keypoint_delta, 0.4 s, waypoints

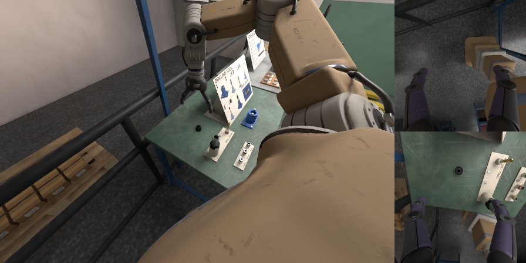R -4 393 482, 0 100 0, 90 0 -43, 126, tips 0 -74 146, 0 74 147. L -392 235 -156, 0 100 0, 72 0 70, 126, tips 0 75 146, 0 -74 147. Base. Head -44 50. Camera 1461, 0 77 64, 100 0 0

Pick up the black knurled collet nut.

R507558523526500490477500515t500517500i500481500 L500500500 B500500500 E500500
